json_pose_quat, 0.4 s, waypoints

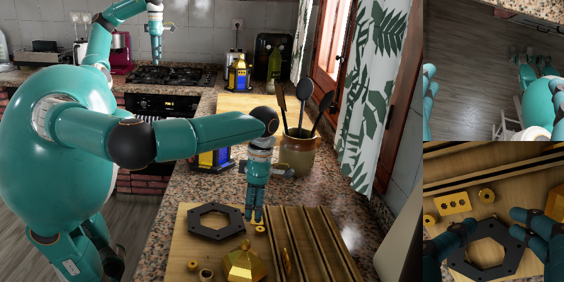R 512 -379 82, -1 -2 -100, -31 -95 2, 37, tips 0 -27 145, 12 26 146, -12 26 147. L 261 354 326, 0 0 -100, 0 -100 0, 126, tips 0 75 145, 12 -74 147, -12 -74 147. Base. Camera 302 -1084 580, 12 91 -40, 99 -12 3
{"right": {"position": [0.512, -0.379, 0.082], "rotation": [0.010, 0.988, -0.156, -0.004], "gripper": 0.037, "thumb": [0.000, -0.027, 0.145], "index": [0.012, 0.026, 0.146], "middle": [-0.012, 0.026, 0.147]}, "left": {"position": [0.261, 0.354, 0.326], "rotation": [0.000, 1.000, 0.001, 0.000], "gripper": 0.126, "thumb": [0.000, 0.075, 0.145], "index": [0.012, -0.074, 0.147], "middle": [-0.012, -0.074, 0.147]}, "base": [0.000, 0.000, 0.000]}

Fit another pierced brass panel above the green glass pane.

{"right": {"position": [0.533, -0.377, 0.068], "rotation": [0.014, 0.968, -0.249, -0.002], "gripper": 0.036, "middle": [-0.012, 0.025, 0.147]}, "left": {"position": [0.261, 0.354, 0.327]}}
